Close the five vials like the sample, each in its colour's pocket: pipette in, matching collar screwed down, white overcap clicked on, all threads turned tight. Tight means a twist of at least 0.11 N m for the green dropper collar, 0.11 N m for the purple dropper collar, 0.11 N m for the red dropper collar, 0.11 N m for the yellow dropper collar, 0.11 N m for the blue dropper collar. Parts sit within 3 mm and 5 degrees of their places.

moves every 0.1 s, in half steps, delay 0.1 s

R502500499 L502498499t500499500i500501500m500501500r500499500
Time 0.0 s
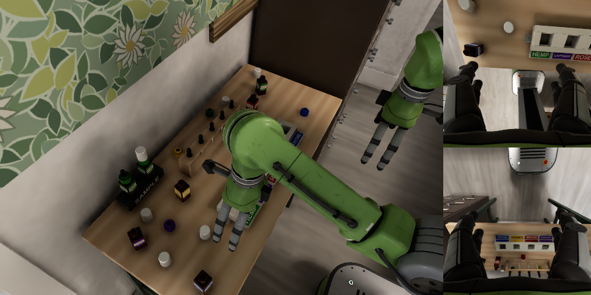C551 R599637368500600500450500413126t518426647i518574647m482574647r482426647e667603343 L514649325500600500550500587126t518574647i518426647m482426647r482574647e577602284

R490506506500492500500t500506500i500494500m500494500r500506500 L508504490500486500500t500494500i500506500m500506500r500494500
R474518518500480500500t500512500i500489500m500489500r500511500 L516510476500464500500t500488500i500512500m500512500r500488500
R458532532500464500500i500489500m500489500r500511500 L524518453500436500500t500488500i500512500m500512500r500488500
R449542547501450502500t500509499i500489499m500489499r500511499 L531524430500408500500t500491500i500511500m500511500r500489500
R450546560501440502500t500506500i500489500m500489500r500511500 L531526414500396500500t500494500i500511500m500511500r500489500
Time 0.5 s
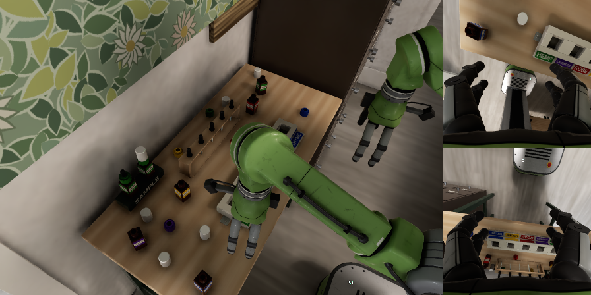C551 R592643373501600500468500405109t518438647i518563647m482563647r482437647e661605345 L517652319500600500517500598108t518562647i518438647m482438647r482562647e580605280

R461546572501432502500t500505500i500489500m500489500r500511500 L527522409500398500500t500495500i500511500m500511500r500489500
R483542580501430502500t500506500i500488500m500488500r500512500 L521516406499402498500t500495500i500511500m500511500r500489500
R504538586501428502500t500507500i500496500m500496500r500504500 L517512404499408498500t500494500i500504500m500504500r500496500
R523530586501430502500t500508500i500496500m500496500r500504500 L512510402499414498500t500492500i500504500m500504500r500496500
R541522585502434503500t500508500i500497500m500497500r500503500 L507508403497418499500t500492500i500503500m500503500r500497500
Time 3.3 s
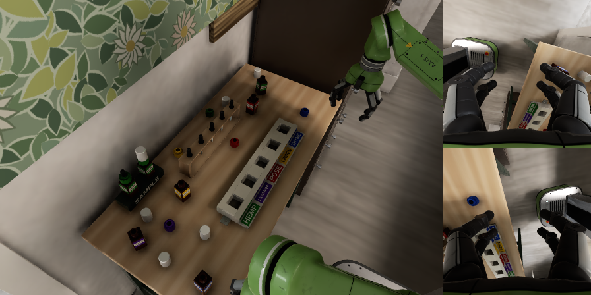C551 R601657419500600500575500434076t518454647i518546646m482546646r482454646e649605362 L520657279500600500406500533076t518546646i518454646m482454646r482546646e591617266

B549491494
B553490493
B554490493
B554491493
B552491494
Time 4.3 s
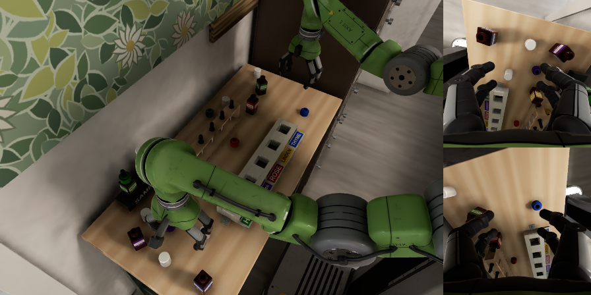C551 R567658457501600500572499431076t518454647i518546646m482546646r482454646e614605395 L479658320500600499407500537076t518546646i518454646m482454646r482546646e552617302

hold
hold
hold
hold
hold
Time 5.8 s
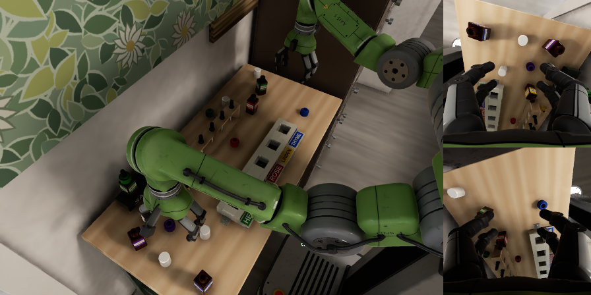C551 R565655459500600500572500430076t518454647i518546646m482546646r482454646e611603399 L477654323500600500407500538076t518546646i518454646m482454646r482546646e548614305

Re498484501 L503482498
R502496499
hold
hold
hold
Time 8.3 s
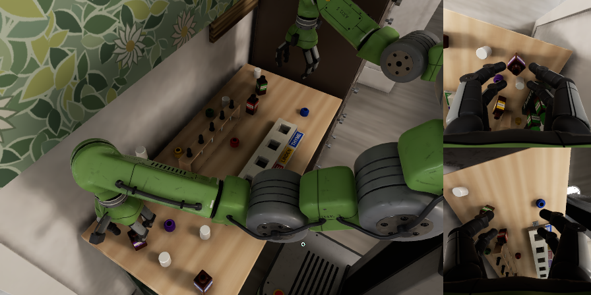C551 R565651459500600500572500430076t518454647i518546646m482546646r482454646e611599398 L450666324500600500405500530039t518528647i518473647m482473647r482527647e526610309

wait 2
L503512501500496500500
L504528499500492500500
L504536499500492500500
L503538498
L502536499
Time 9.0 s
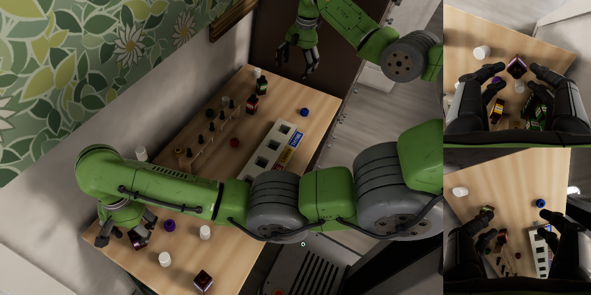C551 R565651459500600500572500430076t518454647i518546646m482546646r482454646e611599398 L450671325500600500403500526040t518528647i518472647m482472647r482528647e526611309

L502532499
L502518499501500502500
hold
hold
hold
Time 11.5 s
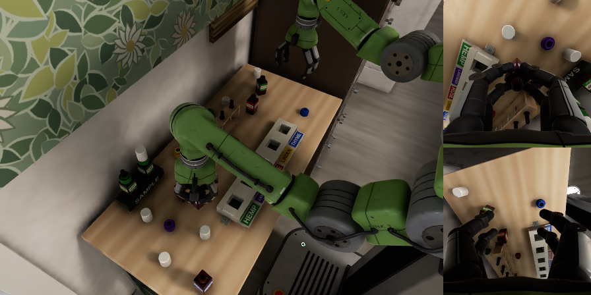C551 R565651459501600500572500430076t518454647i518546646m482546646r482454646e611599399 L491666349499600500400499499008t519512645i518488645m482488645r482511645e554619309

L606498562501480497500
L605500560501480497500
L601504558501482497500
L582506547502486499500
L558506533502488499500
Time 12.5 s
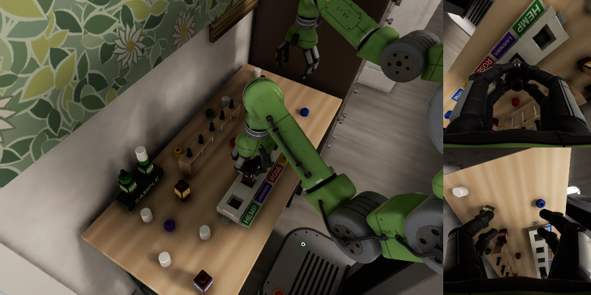C551 R565651459500600500572500430076t518454647i518546646m482546646r482454646e611599399 L523667368500600500402500478008t519512645i518488645m482489645r482511645e565622306

L502510496
L502520496501502502500
L502524496
L501526497
L501526497
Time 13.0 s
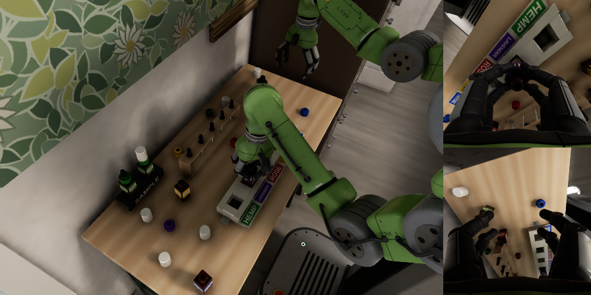C551 R565651459500600500572500430076t518454647i518546646m482546646r482454646e611599399 L523671368499600500402499479008t519512645i518488645m482489645r482511645e566624305

L502522499
L502514499
hold
hold
hold
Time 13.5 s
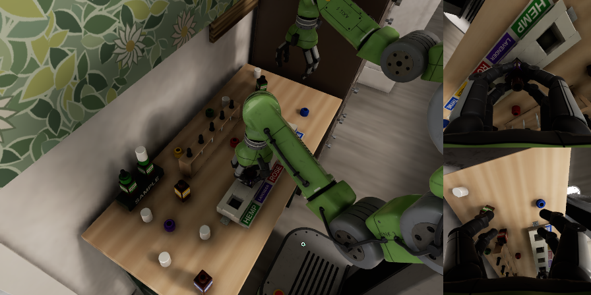C551 R565651459500600500572500430076t518454647i518546646m482546646r482454646e611599399 L523676368499600500402499479008t519512645i518488645m482489645r482511645e566625304

hold
Lt499489495i501516493m501514494r501485494
hold
L499498498
hold
L501498497
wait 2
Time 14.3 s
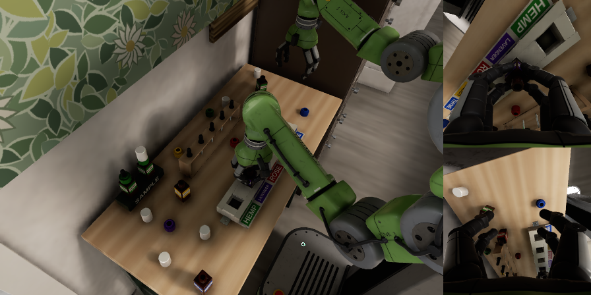C551 R565651459500600500572500430076t518454647i518546646m482546646r482454646e611599399 L523676368499600501402499479008t519512645i518488645m482488645r482511645e566625304

L501500497t500494498i501508497m501508497r501492497
Lt500499500i500501500m500501500r500499500
Lt500501500i500499500m500499500r500501500
Lt500502500i500499500m500499500r500502500
Lt500502499i500499499m500498499r500502499
L500494500t500503500i500498500m500498500r500503500
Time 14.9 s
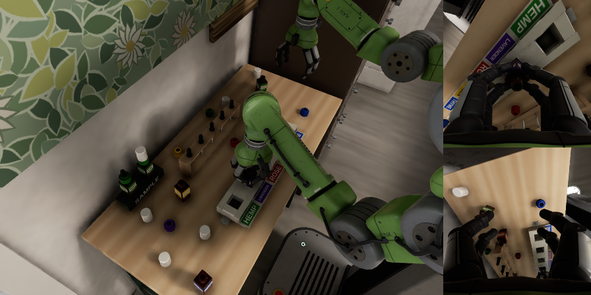C551 R565651459500600500572500430076t518454647i518546646m482546646r482454646e611599399 L523676368499600501402499479012t519514646i518485646m482486646r482513646e566625304

L499476498t500510500i500490500m500490500r500511500
L496454498t500510501i500488501m500488501r500511501
L478432493500504500500i500491501m500491501
L456418488499506498500i500497501
L425436485499508498500m500499500
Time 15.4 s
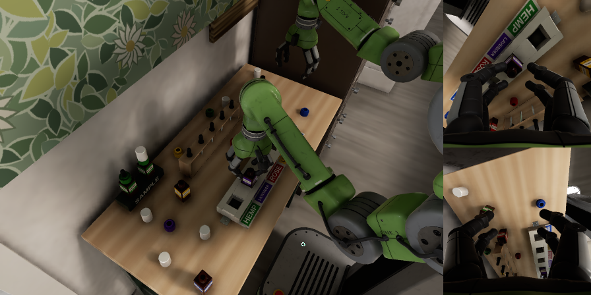C551 R565651459500600500572500430076t518454647i518546646m482546646r482454646e611599399 L520664367499600501402499481034t519524646i518475646m482475646r482524646e565623306

L401464482500510500500
L389492478498510501500
L388510476498510501500
L391524477500510500500
L399530478500510500500
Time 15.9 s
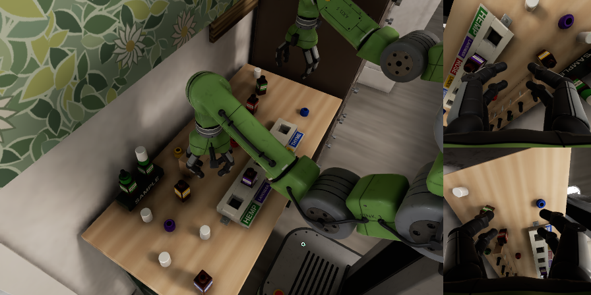C551 R565651459500600500572500430076t518454647i518546646m482546646r482454646e611599399 L493660362500600500401500489034t519525646i518475647m482475646r482525646e552617314

L418528482499508503500
L442522486499506503500
L470512491
L491504497501502502500
L500500500
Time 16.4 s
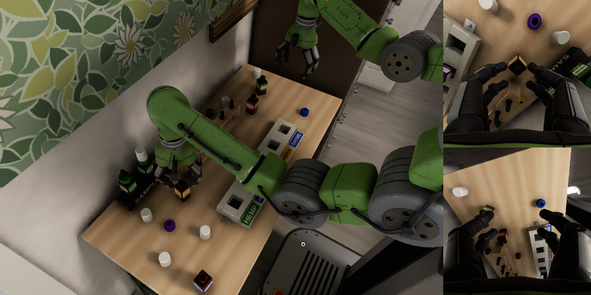C551 R565651459500600500572500430076t518454647i518546646m482546646r482454646e611599398 L476665359501600500400501495034t519525646i518475647m482475646r482525646e540616318

hold
hold
hold
L502514499501502502500
L500528500501504502500
L502536499
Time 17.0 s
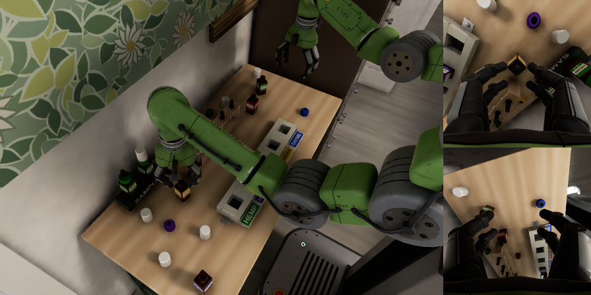C551 R565651459500600500572500430076t518454647i518546646m482546646r482454646e611599398 L476667359500600500400500496034t519525646i518475647m482475646r482525646e541616318

L502538499
L502538499
L502532499
L502518499
hold
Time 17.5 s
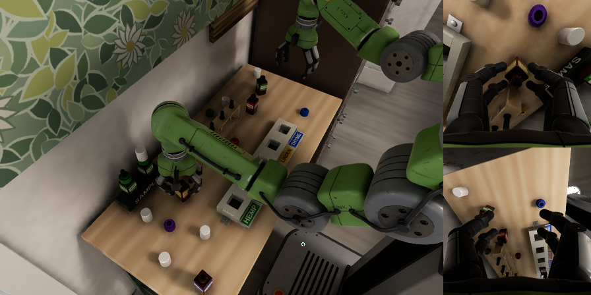C551 R565651459500600500572500430076t518454647i518546646m482546646r482454646e611599398 L476677359500600500400500497034t519525646i518475647m482475646r482525646e541618318

hold
hold
Lt500495500i500506500m500505500r500495500
Lt500489500i500512500m500511500r500489500
Lt500488500i500513499m500511500r500488500
Lt500490500i500506499m500511500r500489500
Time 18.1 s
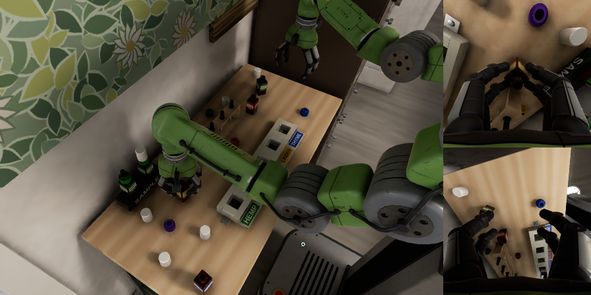C551 R565651459500600500572500430076t518454647i518546646m482546646r482454646e611599398 L476677359500600500400500497020t519518647i518482647m482481647r482519647e542619318

Li500506500m500505500r500495500
Lt500501500i500501500m500502500r500496500
Lt499495498i500509497m500507497r500493497
Lt499490495i500516492m500514493r500486493
Li500515493m500513494r500487494
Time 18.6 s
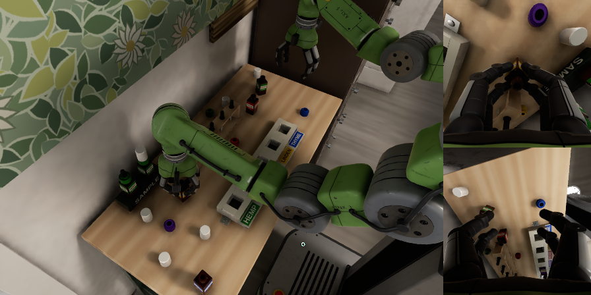C551 R565651459500600500572500430076t518454647i518546646m482546646r482454646e611599398 L476677359500600500400500497011t519513647i518486647m482487646r482512647e542619318

hold
L508488502t500491496i500513495
L518468509
L544458526498496501500
L579462546498494501500
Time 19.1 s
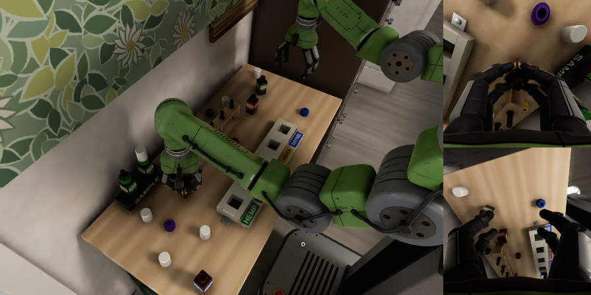C551 R565651459500600500572500430076t518454647i518546646m482546646r482454646e611599398 L479673361499600500400499497008t519512646i518487646m482488646r482511646e543618318

L604472563499492498500t500490496i500515494m500514495r500487494
L613482569501490497500t500488495i500517492m500515493r500485493
L613488569502490499500t500487494i500519491m500517492r500483492
L612492567500492500500
L613492569501492497500
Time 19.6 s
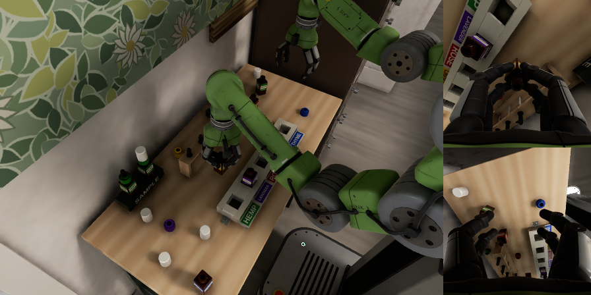C551 R565651459500600500572500430076t518454647i518546646m482546646r482454646e611599398 L506668378499600500401499488008t519511646i518488646m482488645r482511646e553620318

L613494569501490497500
L613494569502490499500
L613496569502490499500
L600498560501492497500
L580502548501494497500
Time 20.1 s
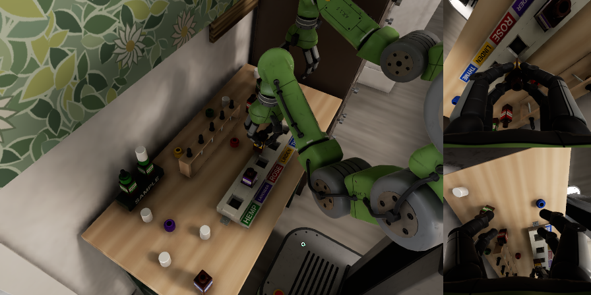C551 R565651459500600500572500430076t518454647i518546646m482546646r482454646e611599398 L536666396499600500402499480007t519511646i518488646m482488645r482511646e560620324

L552502531
L522502512502498499500
L506500501
hold
hold
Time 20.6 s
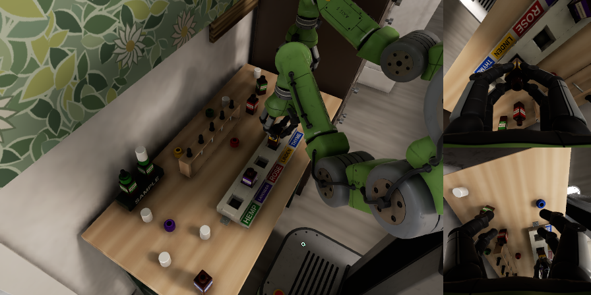C551 R565651459500600500572500430076t518454647i518546646m482546646r482454646e611599398 L545667402500600500403500478007t519511646i518488646m482488645r482511646e562620328

hold
L501508497
L499520496501500502500
L499526496
L501526497
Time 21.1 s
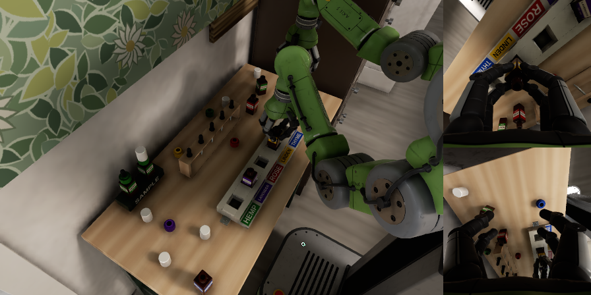C551 R565651460500600500572500430076t518454647i518546646m482546646r482454646e611599398 L545670402499600500403499478007t519511646i518488646m482488645r482511646e562620328

L501524497
L501522497
L501512497
hold
hold
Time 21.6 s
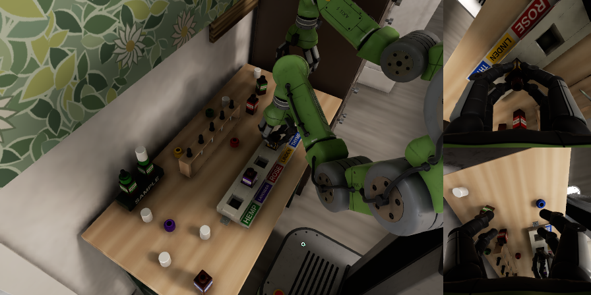C551 R565651459500600500572500430076t518454647i518546646m482546646r482454646e611599399 L545676402499600500403499478007t519511646i518488646m482488645r482511646e563622327

R486508504500522500500t500503500i500497500m500497500r500503500 L501500497t499491496i500514494m500512495r500487494
R469518516500550500500t500508500i500491500m500491500r500509500 L501502497t500497499i500505499m500504499r500495499
R450530526500580500500t500512500i500488500m500488500r500512500 Lt500501500i500499500m500499500r500501500
R435538536500602500500t500512500i500488500m500488500r500512500 L499500498t500501500i500499500m500499500r500501500
R427542539503612501500t500512500i500488500m500488500r500512500 Lt500502500i500498500m500499500r500502500
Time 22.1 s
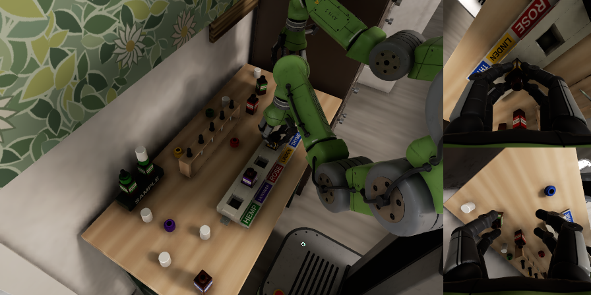C551 R557656464501600499536499407059t518463647i518537646m482537646r482463646e606602403 L545675402499600500403499478010t519513646i518486646m482487646r482513646e563622327

R429540538503610501500t500502500i500498500m500498500r500502500 L501494497t500502500i500498500m500498500r500502500
R442534529503592501500t500508498i500488498m500488498r500512498 L499474496t500506500i500494500m500494500r500506500
R458522521501568502500t500503500i500498500m500498500r500502500 L497448492t499512500i500488500m500487500r500513500
R479510509501538502500t500505500i500496500m500496500r500504500 L487418477500498500500t499510500i500490500m500489500r500510500
R496502501501514502500t500505499i500493499m500493499r500507499 L472406458500496500500i500494500m500494500
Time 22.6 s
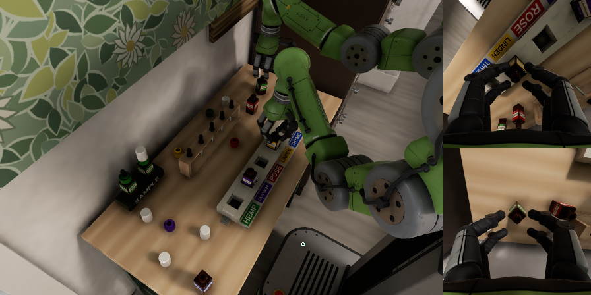C551 R542665473501600499457499410037t518473646i518526646m482526646r482474646e594605415 L544668401499600500403499478027t519521646i518478646m482479646r482521646e563621327

Rt500515495i500477493m500477493r500523493 L451428434500492500500i500499500
Rt500502500i500497500m500497500r500503500 L432460413499488498500
R499498498503500501500t500496502i500505502m500505502r500495502 L423484402497486499500
R499498498t500492503 L419494400497486499500
Ri500507502m500507502r500493502 L418498398497486499500
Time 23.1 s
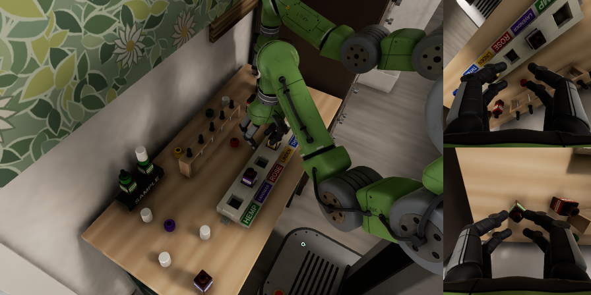C551 R541666473500600500454500411027t518477646i518520646m482520646r482480646e593605415 L528655381500600501405500469034t518525646i518475646m482475646r482525646e561618317

L420498397498486501500
L420498397498486501500
L420498397498488501500
L421500399498488501500
L421500399498486501500
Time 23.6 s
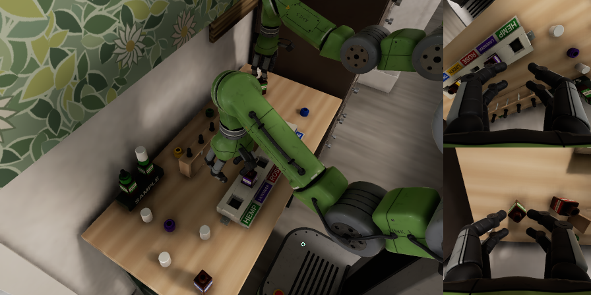C551 R541665473500600500454500411033t518475647i518525647m482525647r482475647e593606415 L507654355500600501410501457034t518525646i518475646m482475646r482525646e562617307

L420500397497486502500
L420500397497486502500
L422502401497486499500
L425502406498488501500
L443504425498490501500
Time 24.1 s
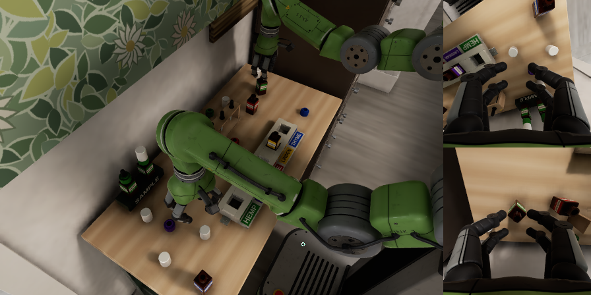C551 R541665472500600500454500411033t518475647i518525647m482525647r482475647e593606415 L486654329501600501416501446034t518525646i518475646m482475646r482525646e556615305

L463506448498494501500
L481504472
L495502489498498501500
hold
hold
